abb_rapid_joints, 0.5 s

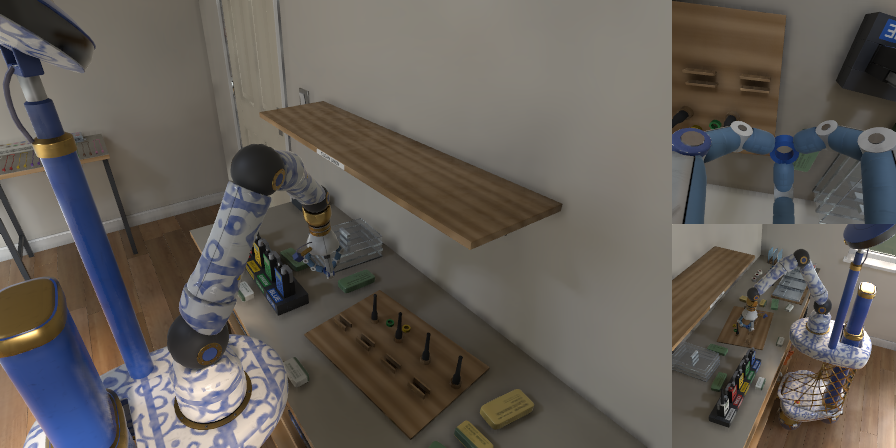R joints -7 26 28 109 -22 44 -27, 463 214 178, 12 1 -99, 27 96 4, 19, tips 0 -17 132, 16 8 132, -15 8 132. Torso joints 527. Base. Camera 2 -629 915, 43 74 -51, 86 -52 -2
MoveAbsJ [-6.8,25.9,28.1,109.4,-22.3,43.6,-26.6], vmax, fine, tool0;
g_MoveTo 19.0;
Set_thumb [0.0,-17.3,131.7];
Set_index [15.8,8.4,131.6];
Set_middle [-15.2,8.4,131.9];
Set_torso [526.7];
Set_base [0.0,0.0,0.0];

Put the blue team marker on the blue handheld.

MoveAbsJ [-23.8,29.6,27.1,101.5,-18.3,51.7,-0.2], vmax, fine, tool0;
g_MoveTo 4.1;
Set_thumb [0.0,-14.4,129.9];
Set_index [10.4,6.4,129.0];
Set_middle [-10.0,5.4,129.1];
Set_base [0.0,0.1,0.0];
